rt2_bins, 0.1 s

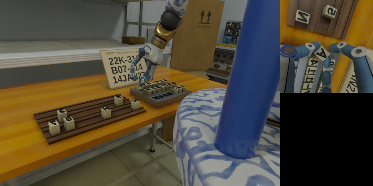R 428 275 98, 1 41 -91, 88 42 20, 25, tips 0 -23 146, 14 7 144, -19 12 146. Base. Camera -266 293 315, 93 -3 -37, -2 -100 5

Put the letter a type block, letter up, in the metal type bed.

0 130 119 128 128 128 142 237 128 128 128 128 128 128 128 128 128 128 128 128
